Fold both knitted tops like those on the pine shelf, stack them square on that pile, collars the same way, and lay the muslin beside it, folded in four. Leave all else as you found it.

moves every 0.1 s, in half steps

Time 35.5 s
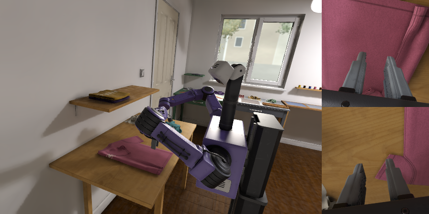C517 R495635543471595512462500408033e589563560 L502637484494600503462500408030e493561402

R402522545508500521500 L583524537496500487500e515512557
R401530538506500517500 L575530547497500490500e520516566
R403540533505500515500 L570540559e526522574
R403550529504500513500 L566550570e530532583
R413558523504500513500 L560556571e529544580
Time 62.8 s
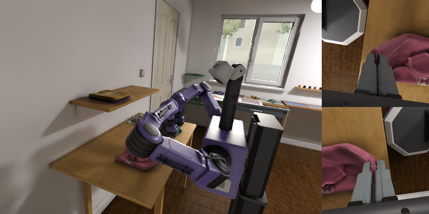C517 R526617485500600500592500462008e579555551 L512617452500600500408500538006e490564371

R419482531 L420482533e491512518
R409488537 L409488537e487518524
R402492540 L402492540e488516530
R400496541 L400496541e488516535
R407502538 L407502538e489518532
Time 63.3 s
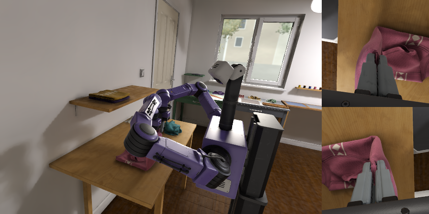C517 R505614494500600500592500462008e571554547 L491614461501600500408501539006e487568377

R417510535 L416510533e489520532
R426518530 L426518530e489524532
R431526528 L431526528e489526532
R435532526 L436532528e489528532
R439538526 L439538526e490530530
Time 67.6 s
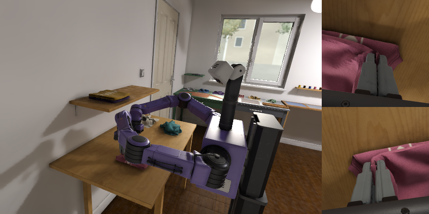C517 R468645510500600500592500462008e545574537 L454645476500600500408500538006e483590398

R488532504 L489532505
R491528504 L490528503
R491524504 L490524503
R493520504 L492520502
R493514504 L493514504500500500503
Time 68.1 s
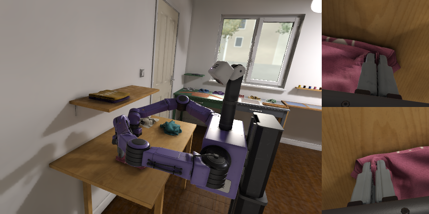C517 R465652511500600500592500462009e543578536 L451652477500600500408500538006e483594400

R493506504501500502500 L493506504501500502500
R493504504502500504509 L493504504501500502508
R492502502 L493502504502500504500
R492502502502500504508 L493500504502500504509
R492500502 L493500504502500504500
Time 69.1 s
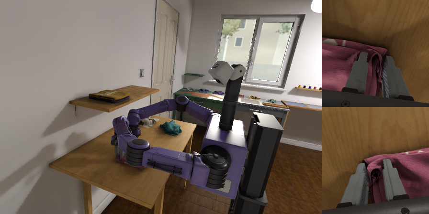C517 R462653512497600502592503462026e542579535 L448653478497600502408497538026e483595401

R493498504500500504503 L492498502500500504503
R485498505502500508506 L485496505502500508507
R479496508503500510500 L479496508503500510500
R478496509504500509504 L478498509504500509503
R476496510505500511500 L476498510505500511500
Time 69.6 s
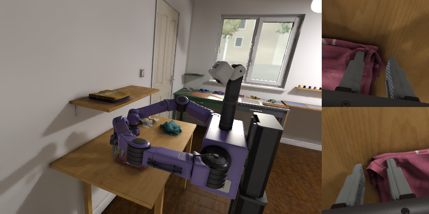C517 R458653514491600504592510462036e542579535 L444653480491600503408491538036e483594401

R476498510505500511500 L476498510505500511500e500510500
R474498511504500512500 L474498511505500511500
R470498513504500512500 L472498512505500511500
R469500513505500511500 L469500513504500513500
R469500513506500513500 L469498513504500513500
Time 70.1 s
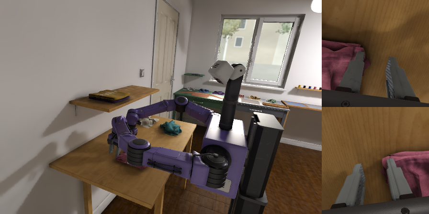C517 R452653516483598508591519462036e541580534 L438653483482598507409481538036e484596402

R473498509506500513500 L472498512504500513500
R481494507504500512500 L481494507505500511503
R494476501 L496478502504500507500
R510456497501500502504 L509458496501500502504
R524438490 L521440489
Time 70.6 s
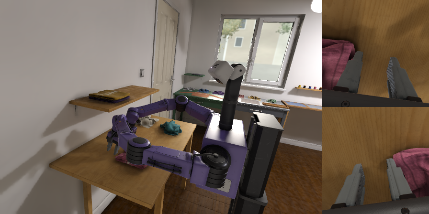C517 R450648517477597510590525463040e541578534 L436648483477597510411475537040e483594402

R535434485499500498500 L532432484499500498500e496472473
R543448479498500496500 L538442470497500495500e495472462
R547468470496500493500 L538456452497500490500e492476453
R555482457497500490500 L537468426496500487500e493476428
R561486443497500490500 L537472403496500487500e493484410
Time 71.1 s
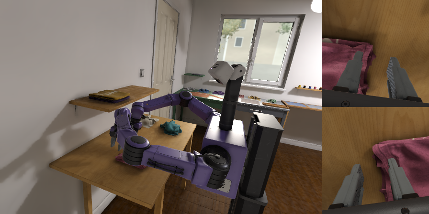C517 R460638510481598508590521463040e547570537 L444636473482598508410480538040e482587392

R568488430497500490500 L534474385494500487500
R570490425496500493500 L534478376494500487500
R568494421496500493500 L531482379494500487500
R564498421496500493500 L527486388493500486500e517492409
R555504419496500493500 L523486403494500487500e518500424
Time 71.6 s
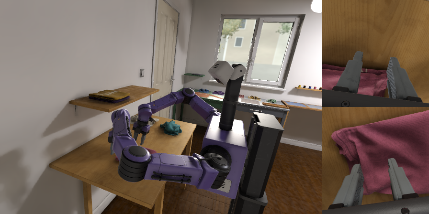C517 R474637495485599506591516462040e550565538 L451632449489599505408488538040e484584367

R547510416 L519488417494500487500
R540520411 L517488427495500489500
R535530404 L515490432495498489500
R531538397 L513492437495500489500
R526540400e462506443 L510494444496500491500
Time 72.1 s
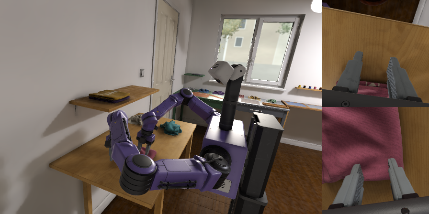C517 R484643471487599506591514462040e545565530 L454629431498600501408498539040e488583354

R516530429e474504457 L504498462496500493500
R508514467e487502478
L502500499
hold
R499500503500500500500 L501500502500500500500
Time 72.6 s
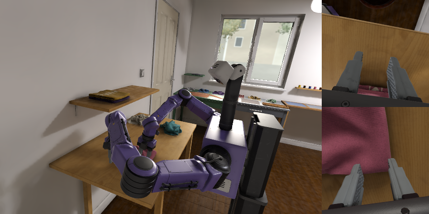C517 R485645465487599505591514462040e542566525 L455629428500600500408500538040e489583352

R499502498
R502516495501500502500
R507532492502500504500
R507540492503500505500
R505538493
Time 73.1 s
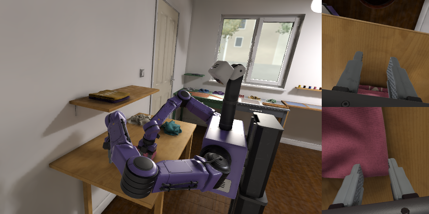C517 R486651464485599507591516462040e540567524 L455629428500600500408500538040e489583352

R504530496
R504524498501500502500
R500520500
R500520500
R500516500
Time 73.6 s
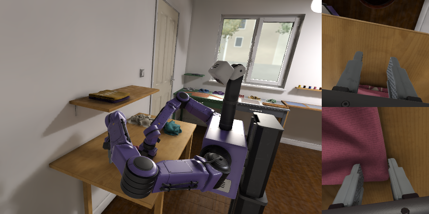C517 R487656463484599507591517462040e539570523 L455629427500600500408500538040e489583352

R500514500
R501510502
R501508502
hold
hold
L500500500
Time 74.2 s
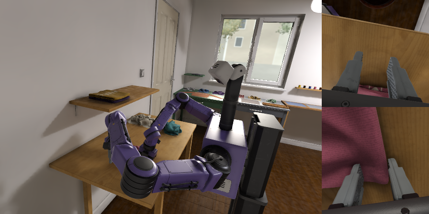C517 R487658463484598507591518462040e538571523 L455629427500600500408500538040e489583352

R498502501500500500497
R496502502
R493502504499500498496
R493502504
R493502504499500498495
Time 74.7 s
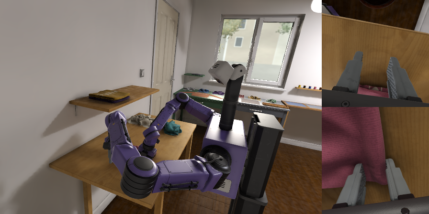C517 R485658464484598507591517462029e538571523 L455629427500600500408500538040e489583351

R493502504
R493502504500500500496
R493502504
R493502504500500500495
hold
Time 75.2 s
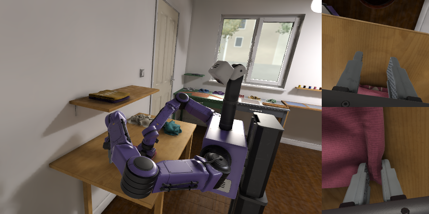C517 R484657464484598507591518462022e538571523 L455629427500600500408500538040e489583351

R495504503500500500497
hold
R496504502500500500497
hold
hold
hold
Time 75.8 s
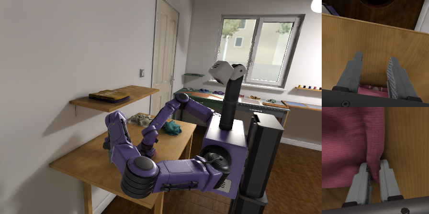C517 R483657465484598507591518462017e538571523 L455629427500600500408500538040e489583351

R498504501499500498495
hold
hold
hold
R500504500500500500493
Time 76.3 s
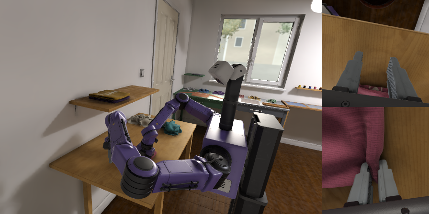C517 R483657465484599507591517462014e538571523 L455629427500600500408500538040e489583351

R500504500500500500493
R501506502500500500495
R501506502500500500495
hold
hold
R501506502501500497500
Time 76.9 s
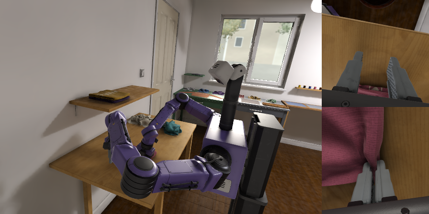C517 R483657464483598507591518462008e538571523 L455629427500600500408500538040e489583351

hold
hold
hold
R510500502
R520494504500498500500
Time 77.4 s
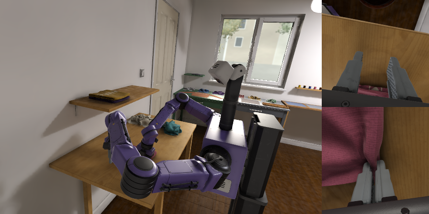C517 R484657465484598507591518462008e538571523 L455629427500600500408500538040e489583351

R531494504499486498500
R538496508499472498500
R544498512499462498500
R548498516501458497500
R552500519500458496500
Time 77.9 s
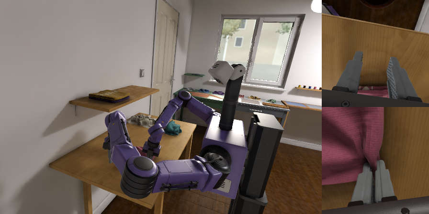C517 R493656467484599503598517485007e543569530 L455629427500600500408500538040e489583351

R554500522500458496500
R553500525501460497500
R554500527501460497500
R555502529501460497500
R554502531500458496500
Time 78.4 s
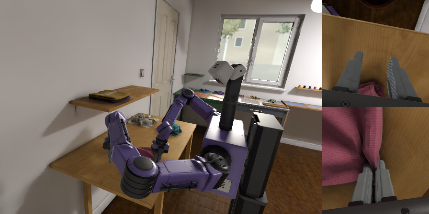C517 R505656473485599498597515517007e550567540 L455629427500600500408500538040e489583351

R551502535501458497500
R547500537501460497500
R544500538501460497500
R541500542503460496500
R538502544503458496500
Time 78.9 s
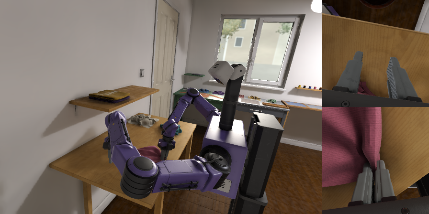C517 R516656482488599494587513548007e561567549 L455629427500600500408500538040e489583351

R536502545503458496500
R532502547501460497500
R529502548501460497500
R524500548503460496500
R518502549503458496500
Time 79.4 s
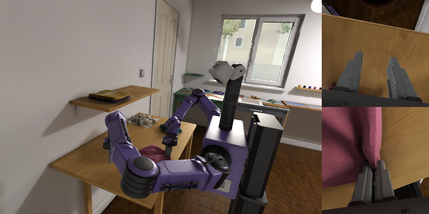C517 R522656492492599492567511573007e573568557 L455629427500600500408500538040e489583351

R513502549504458498500
R508502552504458498500
R504500554504460498500
R500502554504462498500
R498502537502474499500
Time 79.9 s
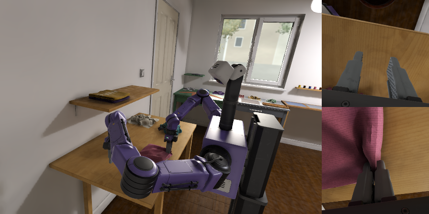C517 R524656504496600492541509591007e583570561 L455629427500600500408500538040e489583351

hold
hold
hold
hold
hold
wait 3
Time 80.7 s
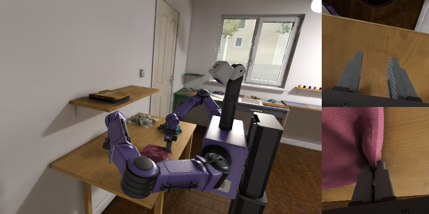C517 R524656505496600492538509592007e584570562 L455629427500600500408500538040e489583351

R496502520502486499500 L499500503
R493502539502470499500 L497500508
R487502551502460499500 L498500514
R486502552503460501500 L499500521500500500503
R484502548504460500500 L499500525
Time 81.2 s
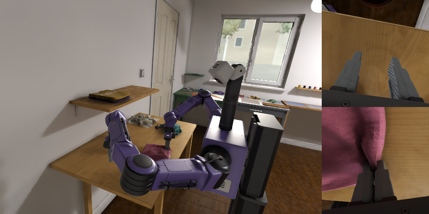C517 R522656514498600492515508598007e587571563 L455629430500600500408500538043e488583353

R480500546504458500500 L498500528e489502523
R478500545504458500500 L501500538504500498500e487504529
R475500544503458501500 L504502547506500495500e487506531
R472502543503460501500 L509504563507500492500e485506541
R469502540503460501500 L511504575510500493500
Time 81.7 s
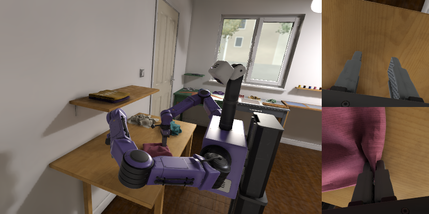C517 R516656524501600494483506598007e586571562 L455629441503600503408502538043e486583360

R466502535504458500500 L513506583510500493500
R464502531503458501500 L513506585510500493500
R460500527503458501500 L514508582510500493500
R458500523503460501500 L514510582511500495500e489508559
R454500521504460503500 L514512582511498495500e491512558
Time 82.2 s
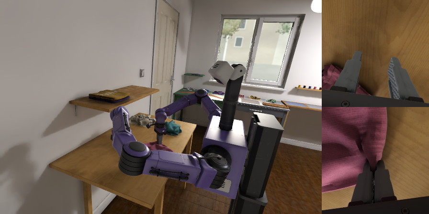C517 R508656530502600497452504588007e580570560 L459631460509599511408504539043e483584374

R453500519502460504500 L513514583511498495500e492518560
R454502521502458504500 L513514583511500495500e495518561
R454502521503458501500 L515516584511500495500e497516562
R453502517503458501500 L516518581509500496500e502512562
R450500512502460504500 L515520580507498496500e504514565
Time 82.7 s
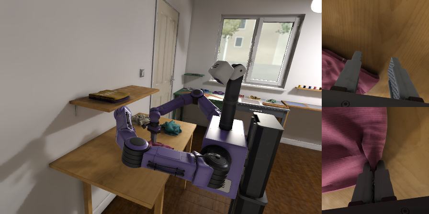C517 R497656535502600499426502567007e572570557 L462635479514598517408506539043e482587389

R450500507502460504500 L513524579505498497500e507516568
R447500502502460504500 L513526579505500497500e510520569
R447502497501458502500 L514530578505500497500e513522567
R447500493502460504500 L513528572505500497500
R464500496501472502500 L509522549
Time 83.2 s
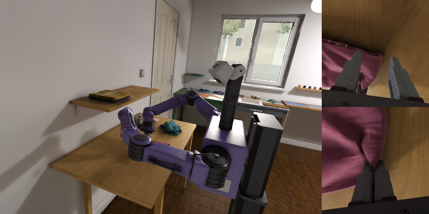C517 R485656535500600500409500541007e563571553 L465641496517596520408508539043e484592405

R483500497
hold
hold
hold
hold
hold
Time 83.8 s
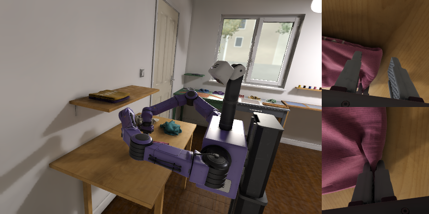C517 R484656535500600500408500538007e561572552 L466642497516596521408507538043e485592407

L507512514504500496500
L513524531507498492500
L518534540508498489500
L517534538508498489500
L512532528510498488500
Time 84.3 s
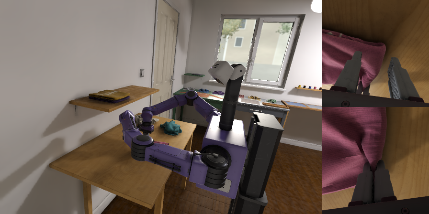C517 R484656535500600500408500538007e561572552 L468647504522594525408511538043e487596411

L508528521510498488500
L503524510
L503522505
L501522502
L501520502e502516499
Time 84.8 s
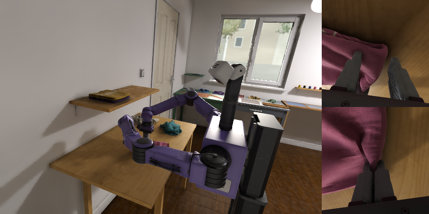C517 R484656535500600500408500538007e561572552 L470653506526592529408514538043e487600413

L500518500
L500518500
L500516500
L500514500
hold
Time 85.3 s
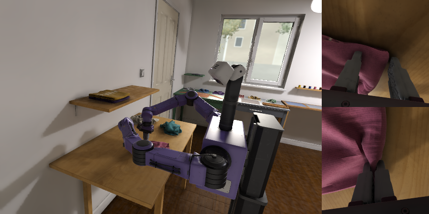C517 R484656535500600500408500538007e561572552 L470656506526592530408514538043e487602413

L500504500
hold
hold
L504502498500500500495
L505502497500500500490
L507502496
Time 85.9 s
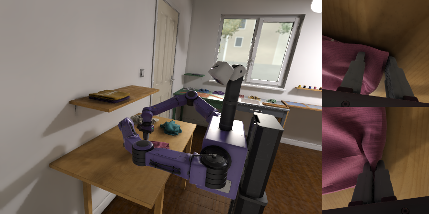C517 R484656535500600500408500538007e561572552 L470657506526592530408514538033e487603412

L507502496500500500496
L508502498
L507502496500500500495
L507502496
L505502497500500500496
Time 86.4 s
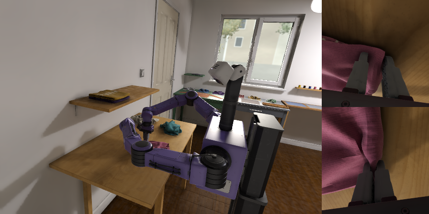C517 R484656535500600500408500538007e561572552 L472656505527592530408514538022e486602411

hold
L504502498500500500497
L504502498
L504502498500500500497
hold
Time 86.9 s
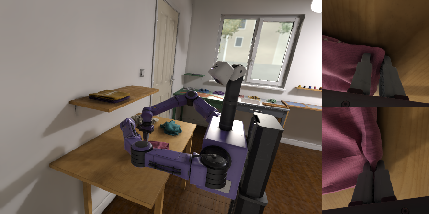C517 R484656535500600500408500538007e561572552 L473656505527592530408514538018e486602410

L502504499500500500497
hold
L500504500500502500496
hold
L500502500498500501493
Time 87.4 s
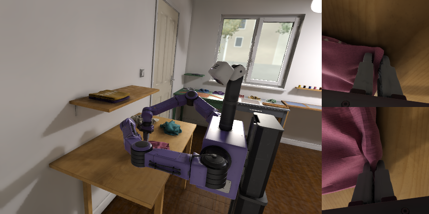C517 R484656535500600500408500538007e561572552 L473656505527592530409514538008e486602410

L500502500498500501493
hold
L500504500500500500500
hold
hold
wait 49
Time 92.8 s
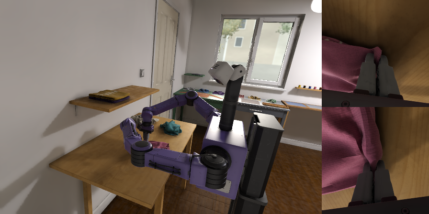C517 R484656535500600500408500538007e561572552 L473656505527592530409514538008e486602410

R502490499 L502490499502500504500
R506476499498500496500 L503476496504500507500
R510464497 L506462495504500509500e490484480
R513458496497500495500 L511454495504500507500e492480479
R517454494497500495500 L514450493504500507500e492480479
